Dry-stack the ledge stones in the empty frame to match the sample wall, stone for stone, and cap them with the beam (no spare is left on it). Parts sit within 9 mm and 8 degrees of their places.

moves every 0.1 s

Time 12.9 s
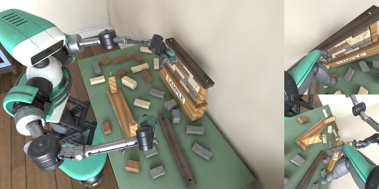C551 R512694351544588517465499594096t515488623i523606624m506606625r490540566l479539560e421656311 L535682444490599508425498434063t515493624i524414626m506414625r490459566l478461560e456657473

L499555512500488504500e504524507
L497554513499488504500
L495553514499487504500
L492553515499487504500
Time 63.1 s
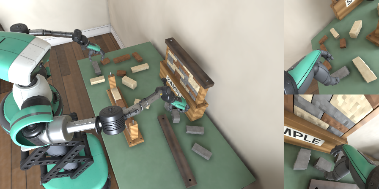C551 R555735407499600499600501502064t515507624i524586626m506587625r490540566l478539560e472665348 L419728516490599495408489463064t515493625i524414626m506413625r490460566l478460559e317667503

L481531527
R500500500 L489528516
L495520507
L498509502
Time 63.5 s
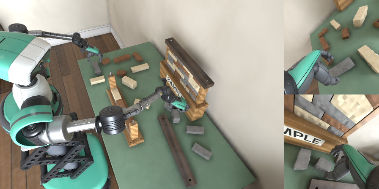C551 R555735407499600499600501502064t515507624i524586626m506587625r490540566l478539560e472665348 L414739524489599495408488463064t515493625i524414626m506413625r490460566l478460559e316666502

hold
hold
R499508499t500505500i500495500m500495500
R498517498500501500500
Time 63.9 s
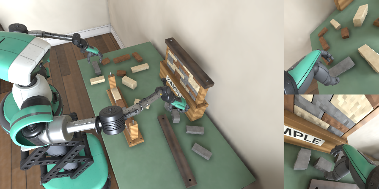C551 R555736407499600499600501502062t515508624i524585626m506586625r490540566l478539560e472666348 L413740524489599495408488463064t515493625i524414626m506413625r490460566l478460559e316666502

R499524498t500505500i500495500m500495500
R499524499t500504500i500495500m500495500
R499521499t500504500i500495500m500495500
R500515499t500504500i500495500m500495500
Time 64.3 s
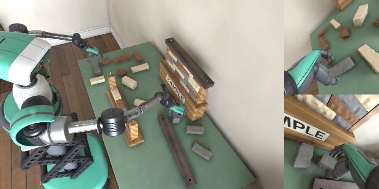C551 R554746407499600499600501501049t515514624i524578626m506579626r490540566l478539560e472671349 L413740524489599495408488463064t515493625i524414626m506413625r490460566l478460559e316666502

R500509500t500504500i500495500m500495500
Rt500504500i500499500m500498500
R499501501t500504500i500501500m501500500
Rt500504500
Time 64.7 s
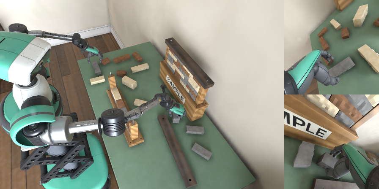C551 R554748407500600499600500501043t515518624i524576626m506576626r490540566l478539560e471673350 L413740524489599495408488463064t515493625i524414626m506413625r490460566l478460559e316666502

Rt500506499i499495499m500495499
Rt502520495i499487497m499487496r500500498l501500498
R500498499t503533489i498480495m499481493r500500497
R497488500t503536487i498480495m499481493r500500497l501501497
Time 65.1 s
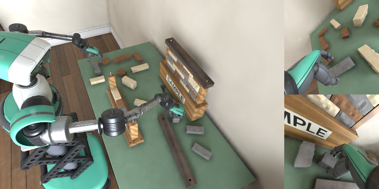C551 R554749407499600499600501501038t515521624i524574625m506574625r490540564l479539558e471673350 L413740524489599495408488463064t515493625i524414626m506413625r490460566l478460559e316666502

R492476502t503536487i498480495m499480493r500500497
R480466506501499499500r500500497l501500498e502472484
R468463508500497500500r500500497l500500498e500466481
R459467511500496500500r500500497l500500498
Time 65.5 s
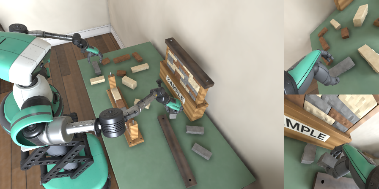C551 R546737409500600499600500503038t515521624i523574625m505574625r490540561l479540555e472662344 L413740524489599495408488463064t515493625i524414626m506413625r490460566l478460559e316666502

R455472513500495500500
R452478515500494501500m500481494r500501497l500501498
R452480516500494501500e496480491
R452482518500494501500e495482496
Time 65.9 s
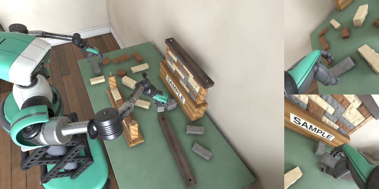C551 R527727415500600500599500511038t515521624i523574625m506574625r490541557l478541553e470653337 L413740524489599495408488463064t515493625i524414626m506413625r490460566l478460559e316666502

R451483519499494501500r500501499l500501498e495483501
R451485521500495501500e496487504
R451486522500495501500e496488508
R452489523500494501500r499501499e496489513
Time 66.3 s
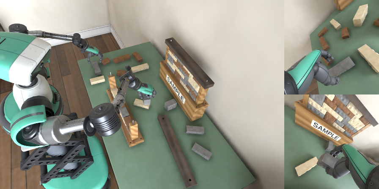C551 R506721424500600499598500519038t515521624i523574625m506574625r490542557l478542551e468647339 L413740524489599495408488463064t515493625i524414626m506413625r490460566l478460559e316667502

R452490523500494500500e496490516
R452493523499494501500e496492518
R452493524500494501500e495492522
R451496523500494501500e495494523
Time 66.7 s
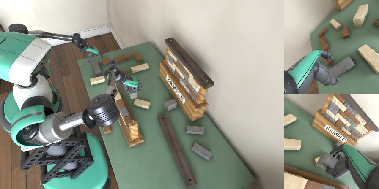C551 R485719434500600499596501527038t515521624i523574625m506574625r490542556l478542551e466643346 L413740524489599495408488463064t515493625i524414626m506413625r490460566l478460559e316667502

R451497523500494500500e494494524
R452501521500494500500e493497528
R455506519500495501500e494500526
R468512513500496501500e496504521
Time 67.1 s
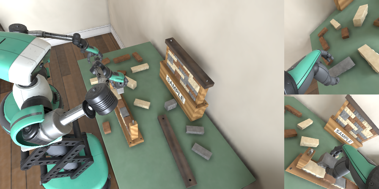C551 R465719443500600499594500535038t515521624i523574625m506574625r490542556l478542551e463641357 L413740524489599495408488463064t515493625i524414626m506413625r490460566l478460559e316666502

R481516507500496501500e498505514
R492510503e499503507
Re500502502
hold
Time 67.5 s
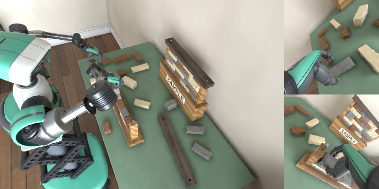C551 R460724445499600498592501539038t515521624i523574625m506574625r490542556l478542551e463643361 L413740524489599495408488463064t515493625i524414626m506413625r490460566l478460559e316666502

hold
hold
hold
R499504501501499500500 L500509499t500496500i499504500m500505500
R498509503503499501500 L500518499500499501500
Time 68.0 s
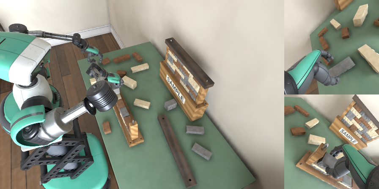C551 R460725445499600499592501539038t515521624i523574625m506574625r490542556l478542551e463643361 L413741524489599495408488463062t515492625i524415626m506414625r490460566l478460559e316667502

R498510504503499501500 L500524499t500496500i500504500m500505500
R499507504 L500525500500499500500t500496500i500504500m500505500
R499504503501500500500 L500522500t500496500i500504500m500505500
R498502502 L500516500t500496500i500505500m500505500
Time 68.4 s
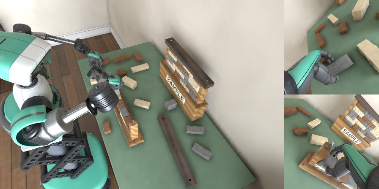C551 R459729447498600502592501540038t515521624i523574625m506574625r490542556l478542551e464646362 L414752524488599495409487462051t515487625i524420626m506421625r490460566l478460559e319668505

R499500500501500500500 L500509499t500496500i500505500m500505500
L499503499t500496500i500506500m500505500
Lt500496500i500506500m501500500
L499500500t500496500i500501500m500499500
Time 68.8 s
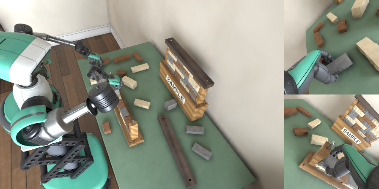C551 R459729447498600503592501540038t515521624i523574625m506574625r490542556l478542551e464646362 L414754524489599495409488462042t515483625i524426626m506425626r490460566l478460559e320668505

Lt500493499i500504499m500504499
Lt501478495i499511497m499512497r500500498l501500498
R500500500t501528491i499486497m500485495 L501498499t503466489i498519495m499518494r500500497
Rt500510498i500495499m500495499 L505488497t504463487i498520495m499518494r500500497l501500497
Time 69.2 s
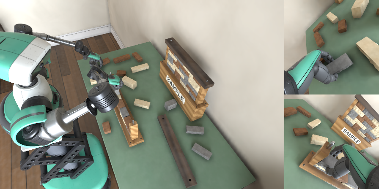C551 R459729447498600503592500540038t515521624i524574625m506574625r490542556l478542551e464646362 L414754524488599495409487462039t515481624i524427625m506427625r490460564l479460558e320668505

R499500500t500499500i500501500m500501500 L513478493t504462486i498521494m500519493r500500497
L526472486t504463487m500520493r500500497l500500498
R500497499t500499500i500502500m500502500 L538472478r500500497l500500498
R500488499t500499500i500502500m500502500 L545476473r500500497l500499498
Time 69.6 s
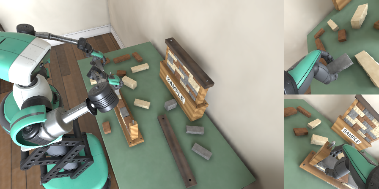C551 R459729448498600503592500540043t515518624i524576625m506576626r490542556l478542551e464646363 L424744518489599495409488462038t515480624i524427625m507427625r490460561l479460555e325670508

R501478498t500494500i500506500m500505500r500499501l500499501 L546481471
R506472492500499500500t500489500i500511501m500510500r500497503e499485483 L546485470r500499497l500499498
R512470483500498500500t500490500i500510501m500509500r500499506l501498505e500482472 L546486469
R520472472499497500500i500505500r500499505l501499504 L545487467
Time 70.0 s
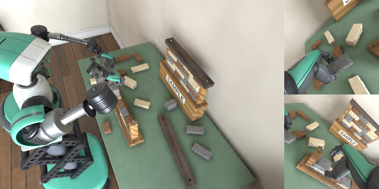C551 R462718444498600503591500541062t515509625i524586626m506585626r490540559l478540553e464641355 L444738506488599495409487461038t515480624i525427625m507427625r490460558l478459552e343676513

R527475464499497500500t500498500i500500499 L544487465r500499499l500499498
R530480460500496500500r500500502l500500502 L542488463e550506500
R531483460500496500500r500500502 L540487461e551503496
R531485459499496500500r500500502l500500502 L537487459r499498499e548503493
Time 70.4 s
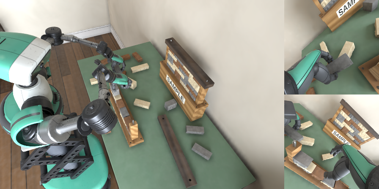C551 R474709428498600502589500546065t515507625i524586625m506587626r490540563l478540557e465639333 L462733490488599495409487461038t515480624i525427625m507427625r490459557l478458551e365679513

R531485460499496500500r500500502 L534487457500499499500e547503489
R531487459499496500500r500500502l501500502 L530488454e546502486
R532487459499497499500r500500502 L527488452e545500483
R532488459499497499500 L523490450e542500481
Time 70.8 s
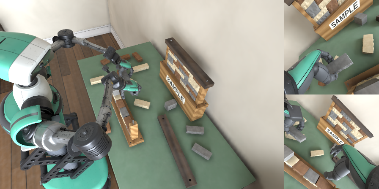C551 R488703410498600501586501551065t515507625i524586625m506587626r490540566l479539559e461643312 L476728471489599495409488461038t515480624i525427625m507427625r490457556l478458550e385680507

R533490459499496499500l500500501 L519490448e540499478
R533491459500496499500 L515489446e538498476
R532493459500496500500 L511490445e536498474
R532495458499496500500 L507491445e533498473
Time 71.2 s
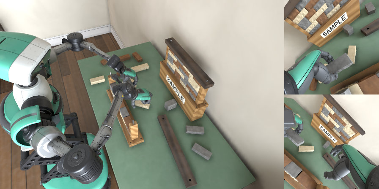C551 R502700393498600501583501556065t515507625i524586625m506587626r490540566l479539560e455649297 L483725448489599495409488461038t515480624i525427625m507427625r490457556l478458550e401679497

R532495458499496499500 L504491445e531498471
R532496458499496499500 L501492444e529497469
R531498457499496499500 L499493444e528497467
R529500456499497499500 L497494444e526498464
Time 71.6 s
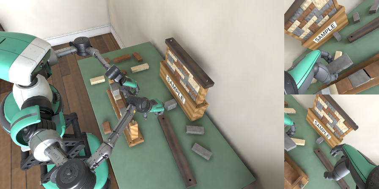C551 R516699374499600500579501561065t515507625i524586625m506587626r490540566l479539560e450655289 L484722424489599495409488461038t515480624i525427625m507427625r490457556l478458550e414678484

R528502458499497499500 L496497444e523499463
R523502466500497500500 L495502445e520500462
R517503475500498500500 L494509450e517504463
R509501487 L495516464e510508473
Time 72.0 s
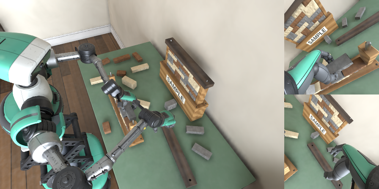C551 R526700359499600500577501564065t515507625i524586625m506587626r490540566l479539560e448659285 L482723400489599495409488460038t515480624i525427625m507427625r490457556l478458550e423679468

L496520481e504509485
L498513493
hold
hold
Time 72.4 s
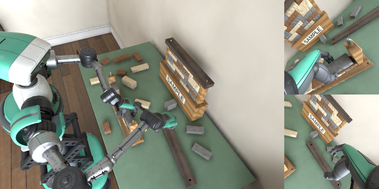C551 R527700359499600500577501564065t515507625i524586625m506587626r490540566l479539560e447659285 L482729395489599495409488461038t515480624i525427625m507427625r490457556l478458550e424681464

hold
L500503498500499499500
L501508496
L501510495
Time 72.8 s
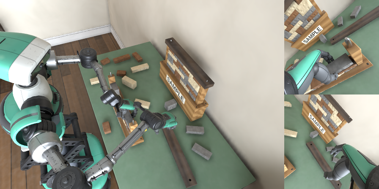C551 R527700358499600500577501564065t515507625i524586625m506587626r490540566l479539560e447659285 L482731394490599495409489460038t515480624i525427625m507427625r490457556l478458550e424682463

L501508494
L501505495500500499500
L501502498
L500500499
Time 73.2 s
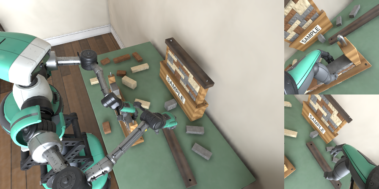C551 R527700358499600500577501564065t515507625i524586625m506587626r490540566l479539560e447659285 L483734392490599495409489460038t515480624i524427625m507427625r490457556l478458550e425684461

hold
Lt505463486
hold
L500500499t504471491i497516496m499515495
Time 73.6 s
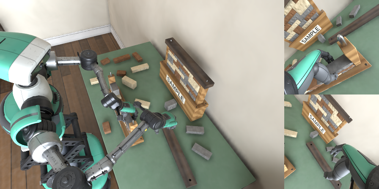C551 R527700359499600500577501564065t515507625i524586625m506587626r490540566l479539560e447659285 L483734392491599495409489460038t515480624i524427625m507427625r490457556l478458550e425684461

Lt501490498i499506499m500505498
L499500499t500501500i501500500m500499500
Lt500501500i501499500
L499497500t500501500i500498500m500499500
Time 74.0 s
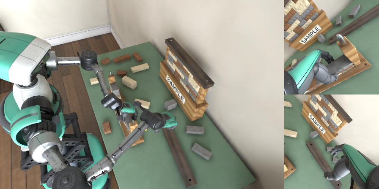C551 R527700359499600500577501564065t515507625i524586625m506587626r490540566l479539560e447659285 L483735392491599495409489460041t515482624i525426626m507425625r490457556l478458550e425684461

L500489500t500501500i500498500m500498500
L500481501t500506500i500495500m500495500r500501501l500501501
L501471506500501500500t500510500i500490500m500490500r500501502l501503503
L502465513501502500500t500510500i499490500m500490500r500502506l500501504e499482512
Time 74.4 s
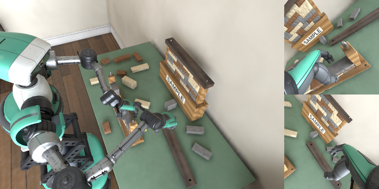C551 R527700358499600500577501564065t515507625i524586625m506587626r490540566l479539560e447659285 L483727393491599495409490460053t515488624i525419626m507419626r490458557l478459552e425681462

L504461523501503499500t500505500i499494500m500494500r500501504l500501503e496480519
L505461532500503499500r500502504l501501505e492482525
L505463539500503499500r500502503l501501504
R499500502 L505467542501503499500r500501503l501500504
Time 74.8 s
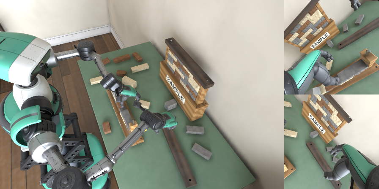C551 R527700358499600500577500564065t515507625i524586625m506587626r490540566l479539560e447659285 L485711406492600496407491464064t515493624i524414626m507414626r490461563l479461557e422673472

R495502512 L504470544501503499500l500500502
R490504525499499500500 L504472546r500499502
R485508537499498501500 L503475547500503499500
R482511545499497501500 L502476548501503499500e479491528
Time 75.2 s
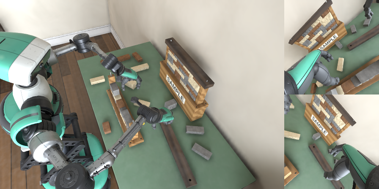C551 R523702368499600499576502565065t515507625i524586625m506587626r490540566l479539560e450657288 L486699425494600497406493468064t515493624i524414626m507414626r490460565l478461559e414670485

R481512548499497501500e516488521 L500478549501503499500e477491527
R480513548499497501500e516488523 L498480550500503499500
R479512547499498501500e517489527 L495483550500503499500
R479512547500498502500e516488529 L493485551501503499500
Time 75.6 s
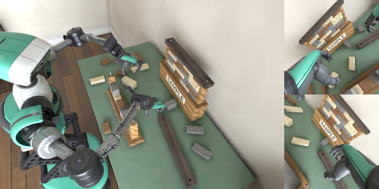C551 R514707388497600497573504568065t515507625i524586625m506587626r490540566l479539560e457653299 L485690446495600498404495472064t515493624i524414626m507414626r490460565l478461559e404668496

R479510548500497501500 L491487551501503499500
R479510548499497501500 L488490551
R479510548499498501500 L484494550500503499500
R479509548500498501500e512492539 L482496550501503499500
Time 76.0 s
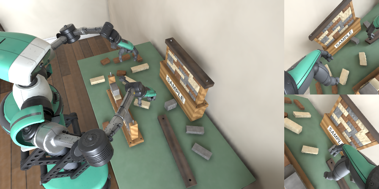C551 R505712409496600495570506571065t515507625i524586625m506587626r490540566l479539560e464649314 L480686468497600499403496476064t515493624i524414626m507414626r490460565l478461559e390669505

R479509548500497501500e510493541 L480500550501503499500
R480509548499497501500e509497544 L477503548500503499500
R480509548499498501500e507500545 L475506546500503499500
R480510548500498500500e504501544 L474509545500503499500
